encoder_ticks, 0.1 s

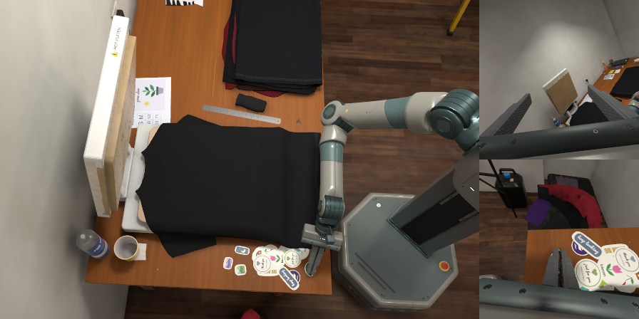R joints 4 42 -32 118 -149 55 10, 526 -214 18, 54 36 -76, 55 -83 0, 4. L joints 81 25 -19 114 -81 69 -13, 498 13 796, 14 -99 -7, -92 -10 -38, 128. Torso joints 783. Camera 905 -225 1516, -29 -28 -91, -74 67 3
2090,2528,1688,3394,353,2677,2160,4,2971,2328,1831,3342,1128,2834,1905,128,783

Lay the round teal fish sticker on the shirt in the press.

2094,2529,1688,3398,357,2688,2163,7,2971,2328,1831,3342,1128,2834,1905,128,783
